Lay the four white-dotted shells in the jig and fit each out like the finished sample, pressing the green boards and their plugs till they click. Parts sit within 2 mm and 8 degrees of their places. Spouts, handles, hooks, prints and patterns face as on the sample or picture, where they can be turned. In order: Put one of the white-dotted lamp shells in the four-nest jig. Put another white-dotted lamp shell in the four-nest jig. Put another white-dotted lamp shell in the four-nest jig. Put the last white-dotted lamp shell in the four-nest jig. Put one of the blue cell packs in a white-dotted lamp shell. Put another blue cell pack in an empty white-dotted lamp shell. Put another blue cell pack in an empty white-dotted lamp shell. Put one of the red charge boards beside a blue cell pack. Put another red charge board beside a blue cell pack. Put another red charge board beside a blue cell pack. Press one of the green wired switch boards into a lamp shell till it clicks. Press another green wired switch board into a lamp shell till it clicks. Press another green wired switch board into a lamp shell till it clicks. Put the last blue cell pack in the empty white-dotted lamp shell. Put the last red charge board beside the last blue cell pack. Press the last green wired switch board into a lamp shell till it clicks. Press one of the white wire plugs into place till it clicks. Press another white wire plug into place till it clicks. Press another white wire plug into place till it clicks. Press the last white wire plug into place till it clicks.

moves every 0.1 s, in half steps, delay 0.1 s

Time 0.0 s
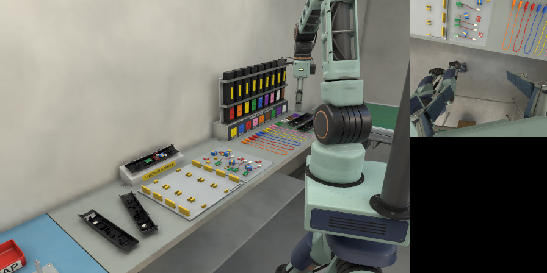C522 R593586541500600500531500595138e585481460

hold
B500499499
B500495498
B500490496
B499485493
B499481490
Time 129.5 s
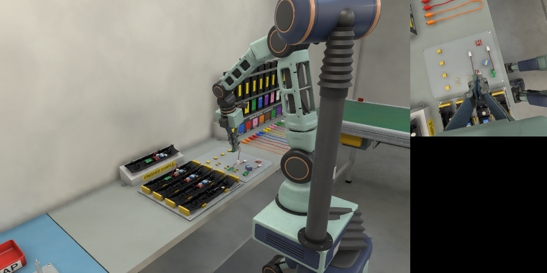C522 R527627544518596522574501433000e559516467

R393490479504496497500
R390498477504496500500
R392502474504496500500
R393504470504496500500
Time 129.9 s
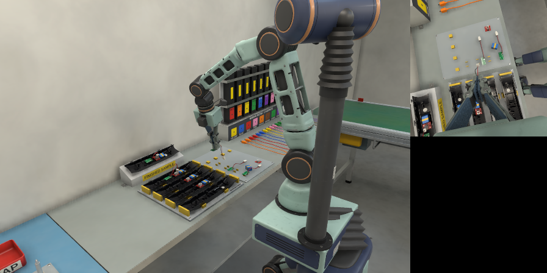C522 R503625538519595526576502436000e548519469

R403506462503498499500
R415506452
R425508442502498501500
R435508438
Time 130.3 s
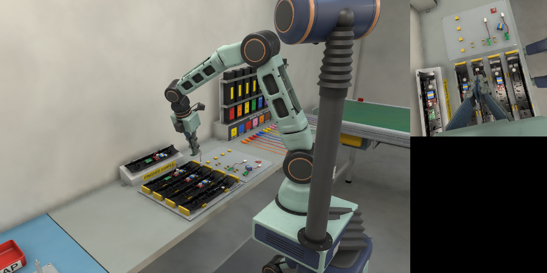C522 R484627528519594528577503436000e538522468

R443508440
R456508451
R473506470
R486502484
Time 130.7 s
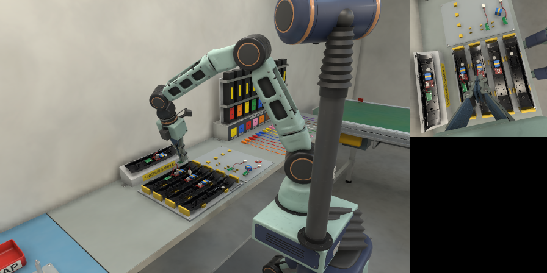C522 R474628518519594528577503437000e533524466

R496500495
R498500499
hold
hold
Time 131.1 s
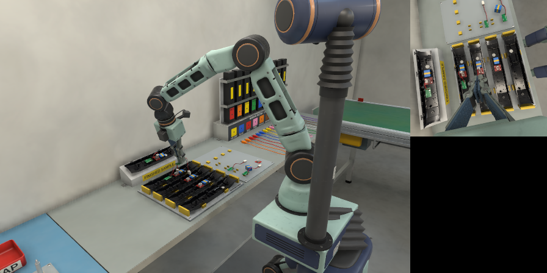C522 R473628517519594528577503437000e533524466

hold
hold
hold
hold
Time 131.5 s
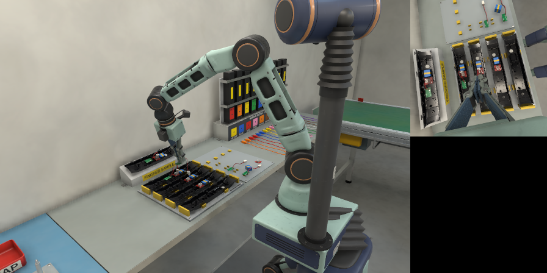C522 R473628517519594528577503437000e533524466

hold
R500506500499502497500
R498514499499504497500
R498528499499504497500
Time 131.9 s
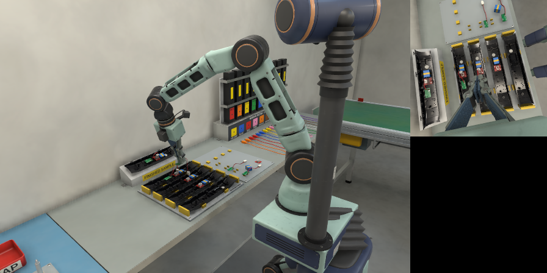C522 R473630517520594527577502436000e531525466

R499538497501504498500
R497554496501502498500
R496564495e472518514
R495560497
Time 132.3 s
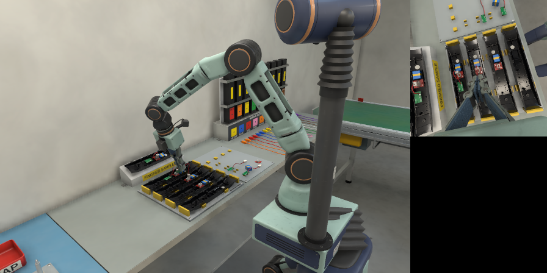C522 R472641516522594527576501435000e526528468

R496550498
R497532496
R499514497
R500504500
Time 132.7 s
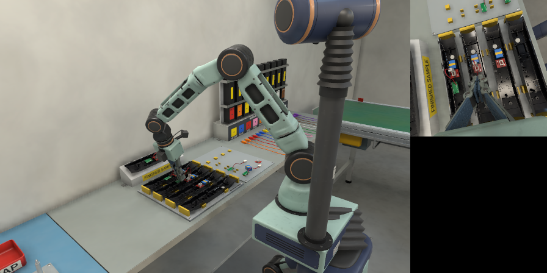C522 R472648516522594527576501434000e522531469

hold
hold
R500500500
hold
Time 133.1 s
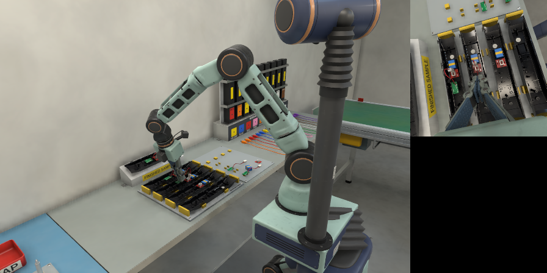C522 R472648516522594527576502435000e522531469

hold
hold
hold
R498504499
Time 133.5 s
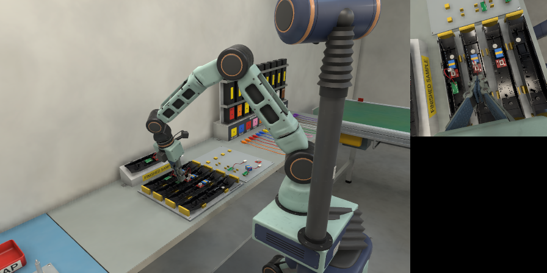C522 R472648516522594527576502435000e522531469

R496508498499500502500
R500510500
R504510502
R502508501
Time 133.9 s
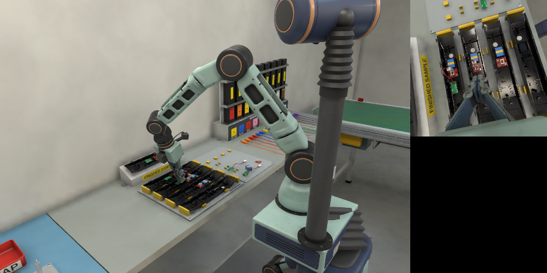C522 R472650516521594527576502435000e522531470

R500508500
hold
hold
hold
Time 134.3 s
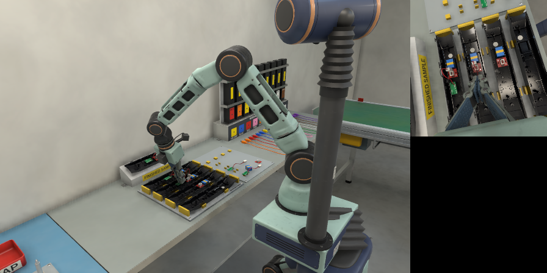C522 R472651516521594527576502435000e521531470

hold
R502510501
R502516501
R503522504
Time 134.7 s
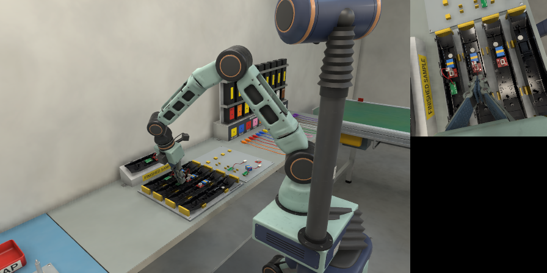C522 R472651516521594527576502435000e521531470

R503526504
R503530504
R506530501
R505530503
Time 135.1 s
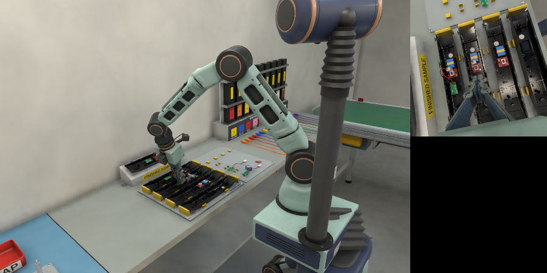C522 R472651516520594528576503435000e521532470

hold
R504520500
R503510499
R503504499
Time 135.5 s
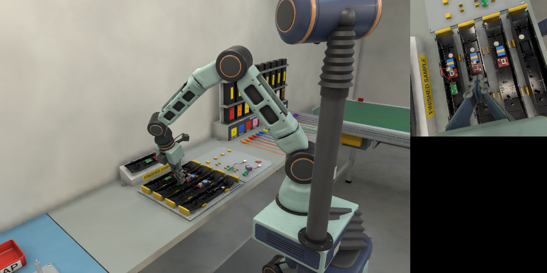C522 R472651516520594527576503435000e521532470

R503500499
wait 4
R500500500
R500498500
R500498500500500500509
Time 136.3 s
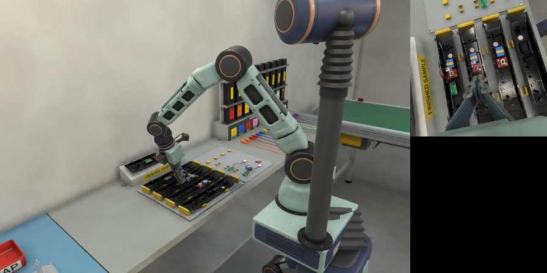C522 R472651516521594527576502435000e521531470

hold
hold
hold
hold
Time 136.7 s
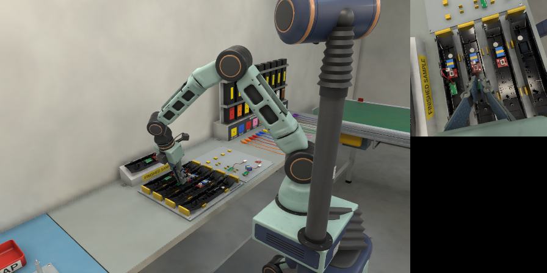C522 R472651516521594527576502435008e521531470

R497488496500500500503
R493472492
R490452488
R497440489
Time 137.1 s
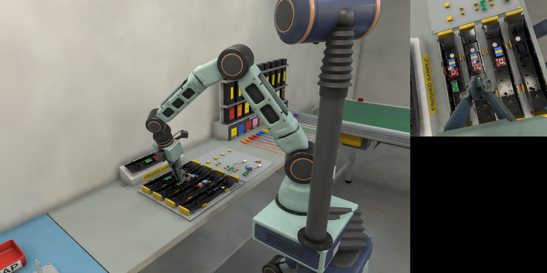C522 R471645515521594527576502435011e524530468

R529444502
R563462518497502501500
R589482529
R598496532497502501500
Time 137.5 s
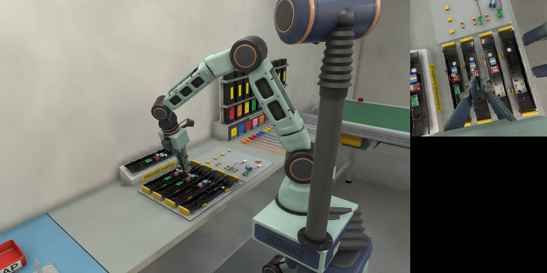C522 R482636517520594526575502434011e535523467

R605500533
R601500531497500501500
R602502530
R602502530497502501500
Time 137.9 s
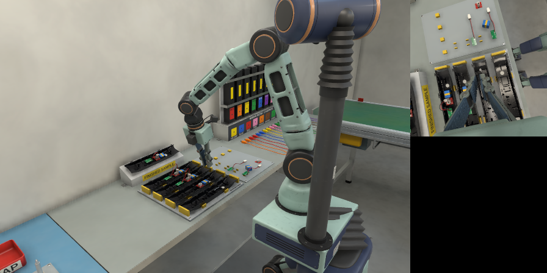C522 R504637524519595524575502434011e549518466

R603500532
R603500532498502499500
R603502532497502501500
R599506530
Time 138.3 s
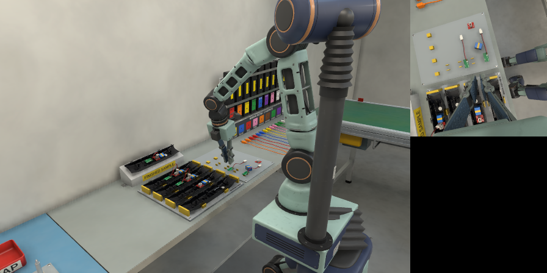C522 R527637531518596522574501433011e560515464

R590518528498500499500
R572532523498500499500
R541542513
R515542506
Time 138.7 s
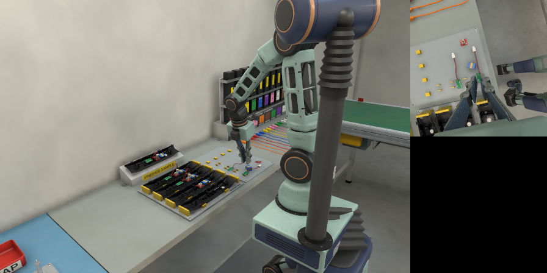C522 R542643536518596520574501433011e562515466

R502530501
R498514499
hold
hold
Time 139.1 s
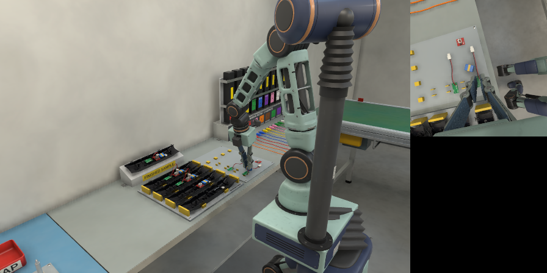C522 R542647536518596521574501433011e559516468

R500500500
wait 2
R500514500
R500526500
R500528500
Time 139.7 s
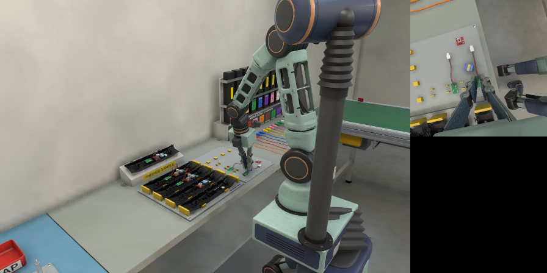C522 R542650536518596521574500433011e557517470

R500520500
R500510500
hold
hold
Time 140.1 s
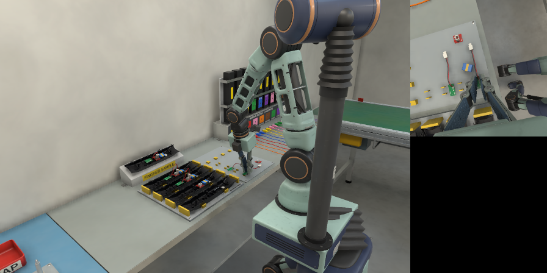C522 R542653536518596521574500433011e555518471

R499500502500500500489
hold
R500500500
hold
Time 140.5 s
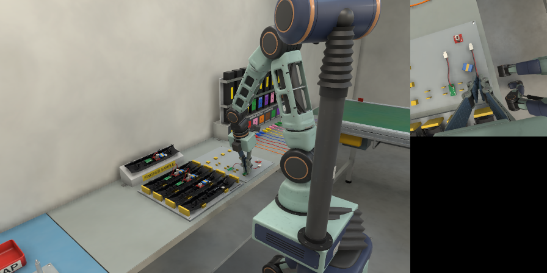C522 R542653536518596521574500433001e555518472

hold
hold
hold
R500482500
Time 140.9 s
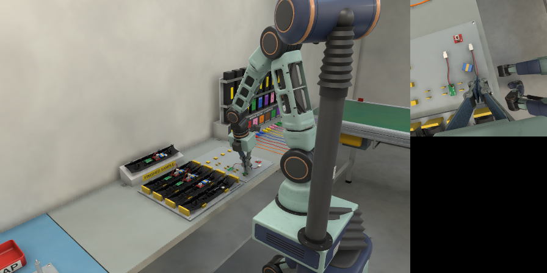C522 R542653536518596521574500433000e555518471

R500458500
R500434500
R498420499
R492410498
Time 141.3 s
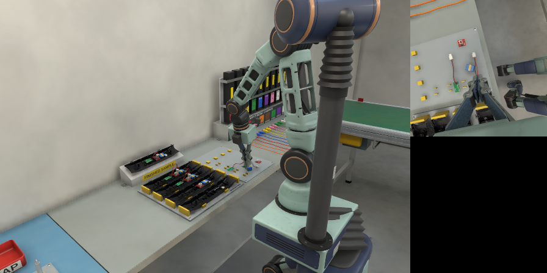C522 R542640536518596521574501433000e564515464

R479416493
R448438483501498498500
R418466474504496497500
R401486470506496497500
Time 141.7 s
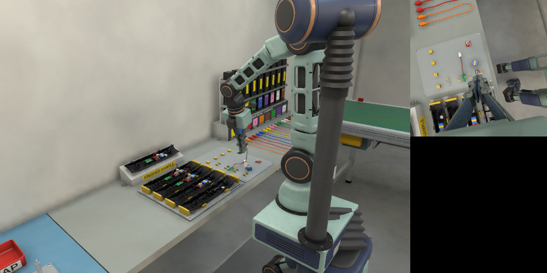C522 R532626533518596523575501434000e568514459

R395498467
R397504463503498499500
R398504461503496499500
R407504453503496499500
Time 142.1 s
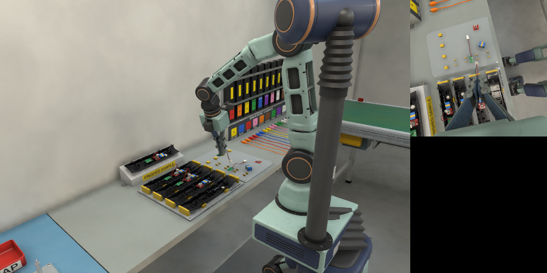C522 R509626525520594526576502436000e558516462

R419506448502498501500
R430508440
R436510437
R444510443
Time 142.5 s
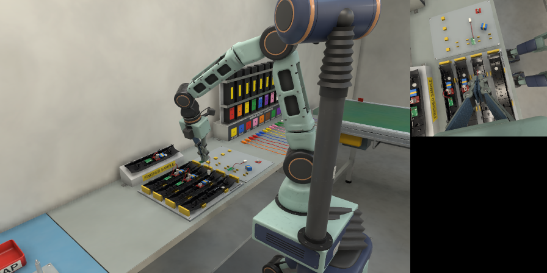C522 R493627512519594528577503436000e550517462

R456508451
R473504470
R487502486
R495500497
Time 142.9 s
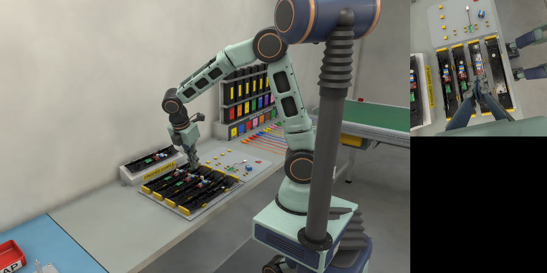C522 R487628505519594528577503436000e546518462

R498500499
hold
hold
hold
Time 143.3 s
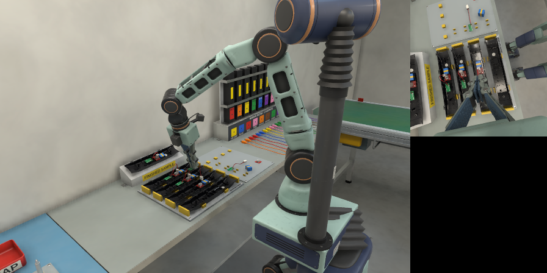C522 R486628505519594527577503436000e546518462

hold
hold
hold
hold
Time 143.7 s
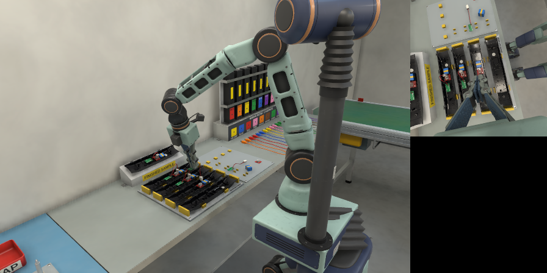C522 R486628505519594527577503436000e546518462

R501506498502498501500
R499514497
R499526497503498499500
R499538497503498499500
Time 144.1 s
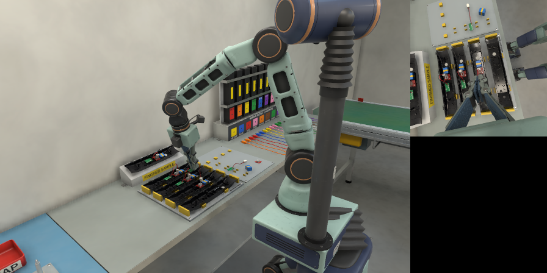C522 R486631505519594529578504437000e544519462

R497554496
R496562498
R496562498
R495550497
